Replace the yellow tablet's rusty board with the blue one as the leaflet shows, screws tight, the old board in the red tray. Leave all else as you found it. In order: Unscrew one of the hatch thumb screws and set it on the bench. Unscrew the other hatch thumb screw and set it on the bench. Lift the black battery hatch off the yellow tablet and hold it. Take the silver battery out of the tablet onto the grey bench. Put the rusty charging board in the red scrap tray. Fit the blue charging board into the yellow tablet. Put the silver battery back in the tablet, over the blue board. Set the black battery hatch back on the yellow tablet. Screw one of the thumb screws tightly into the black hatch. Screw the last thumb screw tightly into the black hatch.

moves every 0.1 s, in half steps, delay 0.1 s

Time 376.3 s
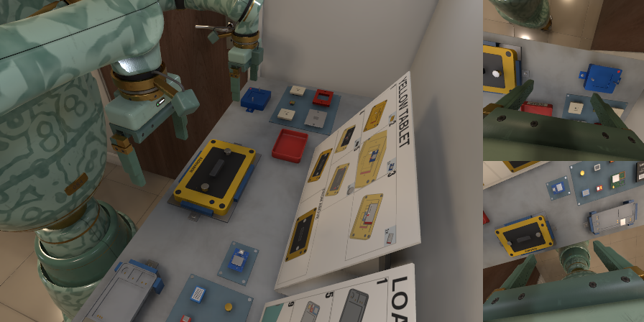C544 R467588339500600500458500409110e426532279 L503615438500600501541499591110e453566491

hold
R500500500500510500500 L500496496500512500500
R501500502500528500500 L501492490500530500500
R503502505500554500500 L504488482500558500500
R505504509500580500500 L506484474500584500500
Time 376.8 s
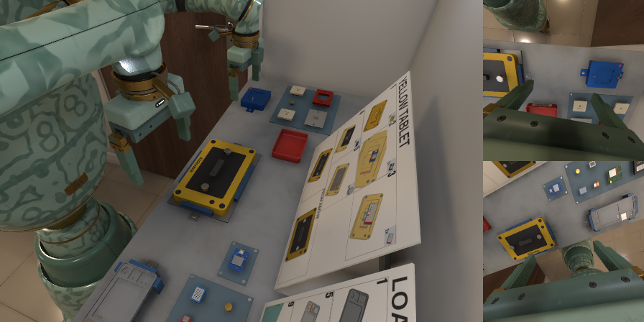C544 R468588339500600500446500416110e426532279 L503614436500600500554499584110e454567490

R505504509500598500500 L507480467500602500500
R507504508500606500500 L508476464500610500500
R507504508500608500500 L507476462500612500500e535518467
R506504511500608500500 L508478464500612500500e531496474
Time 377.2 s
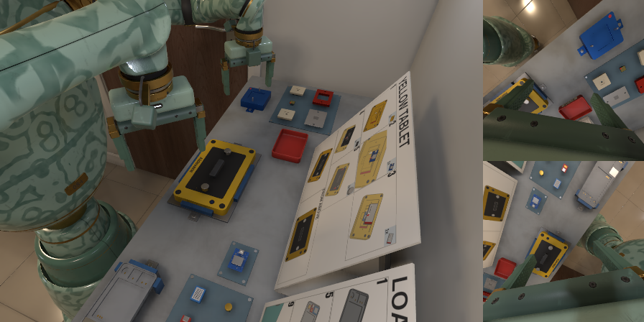C544 R469589341500600500405500470110e428535281 L505610429500600500596500526110e460575484

R506506511500608500500e511524508 L508478464500612500500e530486477
R506504511500608500500e511524508 L508476464498612501500e529482477
R507504508500608500500e511524508 L505476463498612501500e527480478
R507504508499608498500 L507476462497612499500e526480477
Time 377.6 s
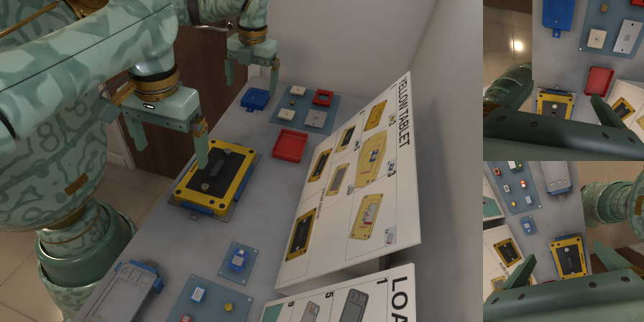C544 R470591343500600500411500545110e430539282 L506605422500600500585500448110e466574479

R506506511500608500500 L508478464497612499500e527480474
R506504511500610500500 L508478464499612498500e525478475
R506504511500608500500 L508476464499612498500e526478472
R505504509498608501500 L507476462497612499500e524478473
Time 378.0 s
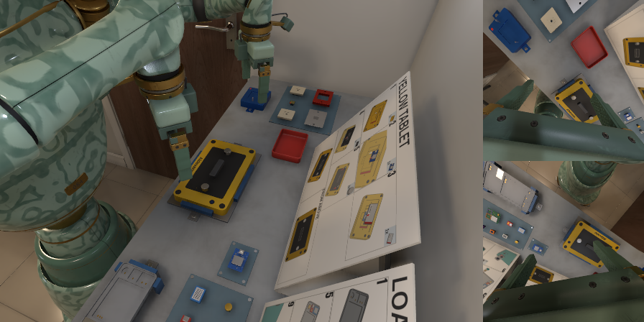C544 R472592345500600500469500595110e432543284 L508600414500600501522501402110e472569474

R505506509498608501500 L507478462498610501500e523480471
R508504510500608500500 L507478467497606499500e522480470
R506504511500608500500 L505480472497590499500e515482481
R505504509500608500500 L504486477497566499500e512486484
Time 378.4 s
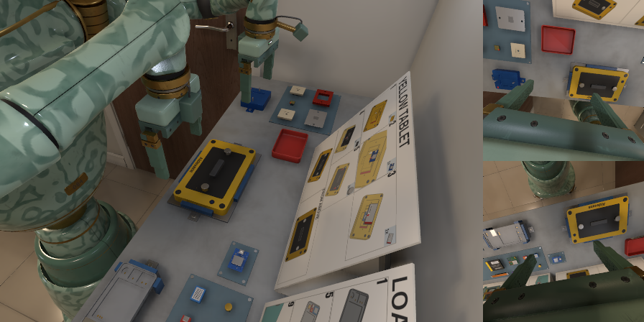C544 R473593347500600500544500590110e434548287 L510596407500600500447500415110e477565468

R507504508498606501500 L502492487499538498500
R506504511498602501500
R505504509500584500500
R503502505499560498500 L498498501500500500500
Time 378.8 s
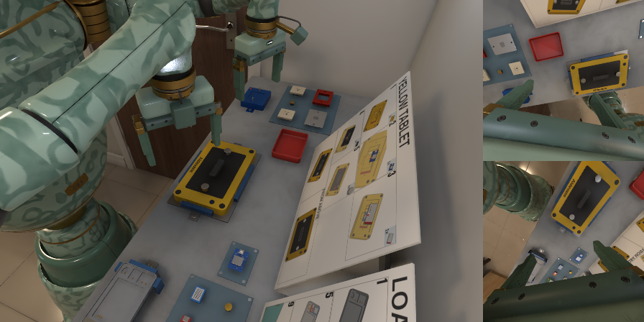C544 R475594349499600500593501536110e436553289 L510594404500600500429500430110e478563465

R501502502500534500500
R499500503500514500500
R498500501
hold
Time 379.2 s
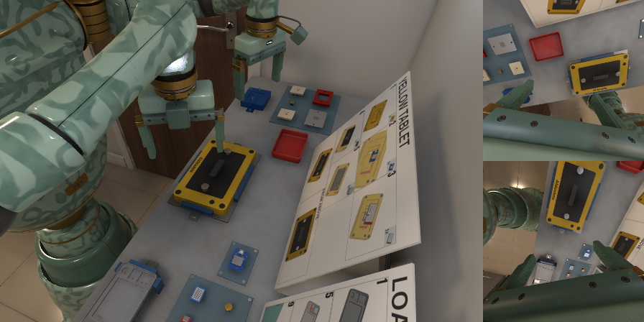C544 R475594349500600500599500515110e436555290 L510594404500600500428500430110e478563465

hold
R500498500500500500500
R500500500 L500502500
R500510500e501506497 L500512500e501504502
R500528500e505512493 L500528500501500502500e504518503
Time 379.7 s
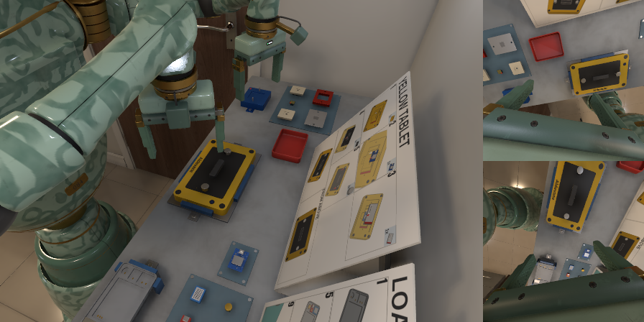C544 R475594349500600500599500515110e436555290 L511595404500600500428500430110e478563465

R500546500e508522489 L500544500e506532503
R502556499501500502500e509528488 L502556499e506542506
R501548497e510528490 L500548500e506540506
R497540499e510528490 L498542501e507540505
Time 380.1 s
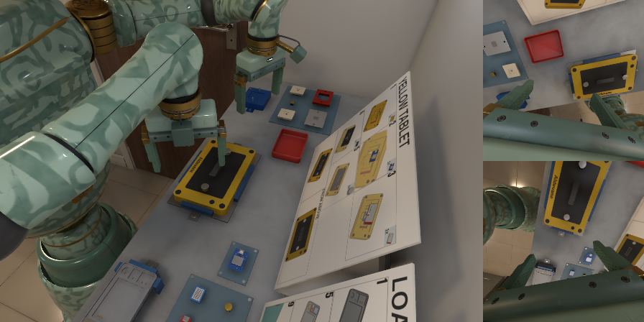C544 R476605349499600500599501515110e437559289 L511605404499600501428500430110e479569466

R498540501e511530492 L497540499e507542505
R498542501e511528492 L497540499e507540505
R498534501e511522492 L498532501e507536505
R496516500499500498500e508508493 L496518502e505526504
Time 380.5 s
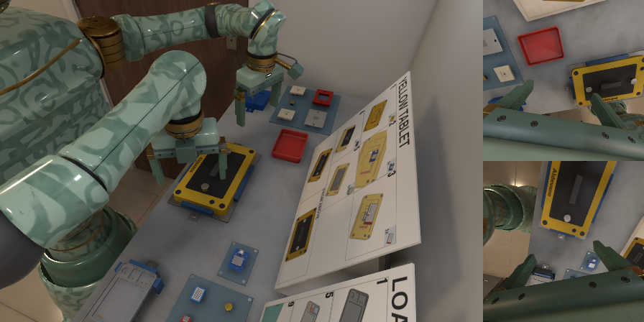C544 R476613349499600501599501515110e440565287 L511613404500600501428500430110e481578467

Re503498496 L496504500499500498500
hold
L498498501
hold
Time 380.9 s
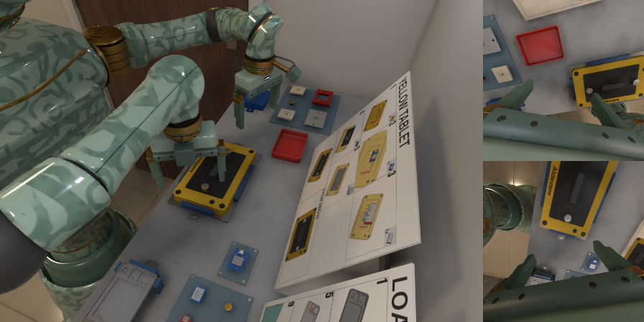C544 R475614349500600500599500515110e441566286 L510614404501600500429500430110e481581468

hold
B500500505
B501501519
B503503535
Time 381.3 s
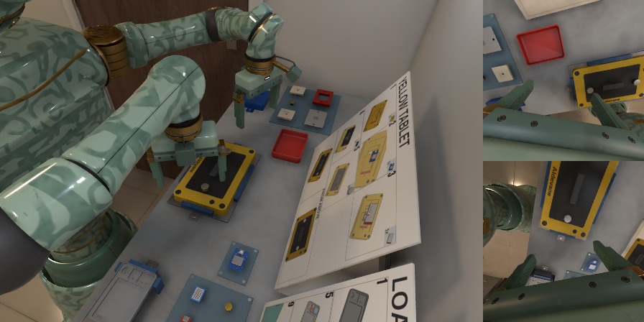C544 R475614350500600500599500516110e441566286 L510614405500600500429500429110e481581468

B504504543
B503503537
B501501521
hold
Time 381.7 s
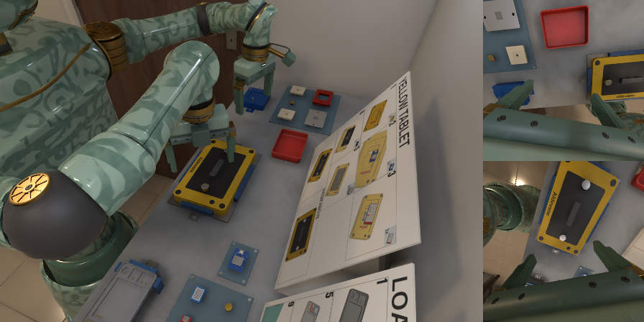C544 R480615363500600500596500526110e452566295 L508615422500600500437500422110e472581480

hold
hold
hold
R498498501
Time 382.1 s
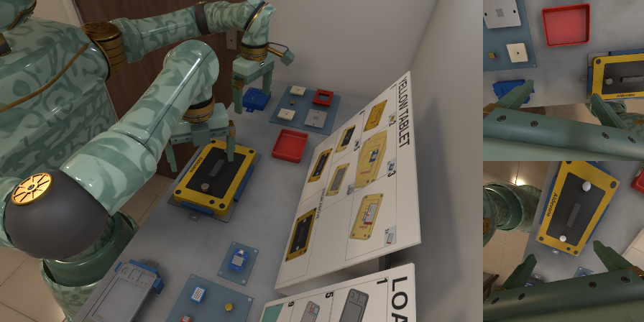C544 R479615362500600500596500527110e453566295 L508615421500600500437500422110e471581481

hold
hold
hold
R498510501500516500488 L498514501500502500481
R498522501500536500461 L498532501500504500460
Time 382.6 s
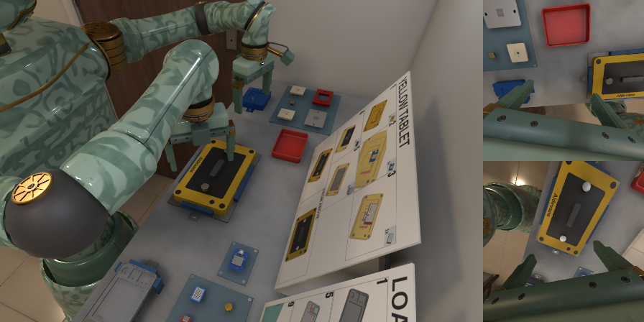C544 R479614362500600500597500526110e453566295 L508615421500600500437500422109e471581481

R500538500500564500500 L501554502500508500460
R501550502500584500470 L501564502500510500464
R501558502498594501500 L500558500500510500500
R500556500498592501490 L500540500
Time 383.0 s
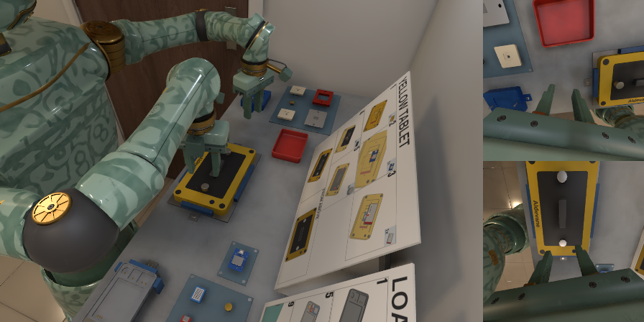C544 R480623363500600500597500477044e453573295 L508626422500600500433500426033e470586482

R498542501500572500500 L497518499499504498500
R497528499499548498500 L497504499
R498512501499524498500
hold
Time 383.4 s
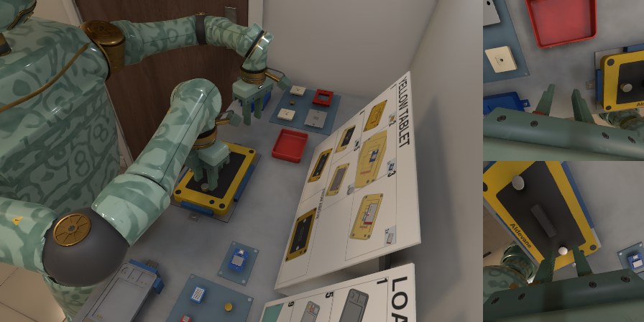C544 R479631363500600500577500436034e454582295 L508630422500600500431500428033e469589482

R500500500 L500500500
R499500498500500500500
hold
hold
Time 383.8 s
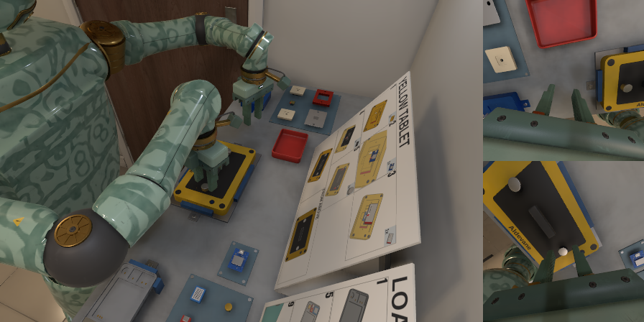C544 R479632363500600500576500435034e454583295 L508630422500600500431500428033e469589482

hold
R497506499
R496514497
R495518498
R496514497500500500475
R496508497
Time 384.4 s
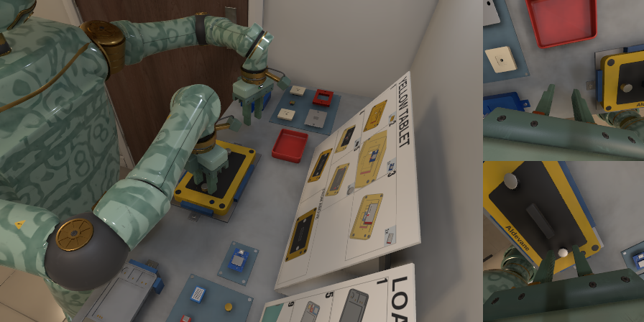C544 R479634362500600500576500435034e454585295 L508630422500600500431500428033e469589482

hold
hold
R497502499501492502500
R497502499501450502500
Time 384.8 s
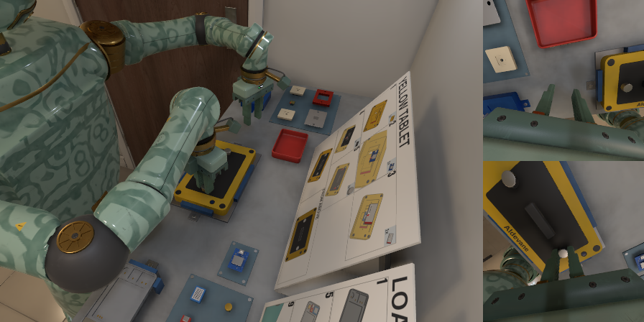C544 R479635362500600500576500435017e453585295 L508630422500600500431500428033e469589482

R497502499500404500500
R497502499500378500500
R497502499500374500500
R497502499500374500500
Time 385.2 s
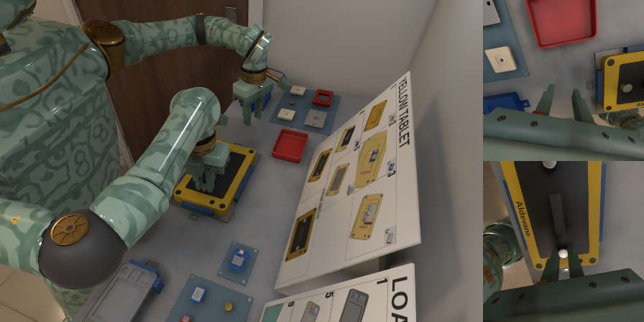C544 R479635362500600500599500485017e454581294 L508630422500600500431500428033e469589482

R497502499500374500500
R497502499500372500500
R497502499500372500500
R497502499500374500500e498482501
